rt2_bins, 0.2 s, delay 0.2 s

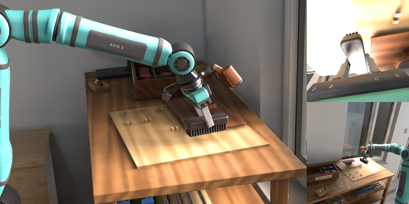R 650 -365 877, 32 -11 -94, 32 95 0, 44. Base. Camera -364 -1482 1472, 56 76 -33, 79 -61 -7

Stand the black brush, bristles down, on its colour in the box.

0 142 156 140 128 128 143 173 128 128 128
